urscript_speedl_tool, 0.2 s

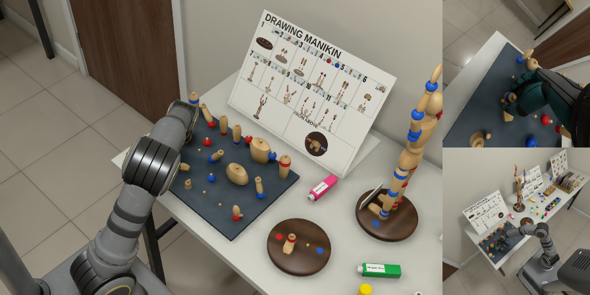R -134 1057 869, 14 96 -23, -50 27 82, 33, tips 12 17 104, 20 62 105, 6 62 105. Base. Camera 1885, -1 76 65, 100 1 0

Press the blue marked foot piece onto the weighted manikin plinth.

speedl(in_tool([0.000, 0.000, 0.000, 0.03, 0.02, 0.00]), a=5)
rq_move(151)
set_thumb([0.000, 0.000, 0.000])
set_index([0.000, 0.000, 0.000])
set_middle([0.000, 0.000, 0.000])
set_base([0.000, 0.000, 0.00])
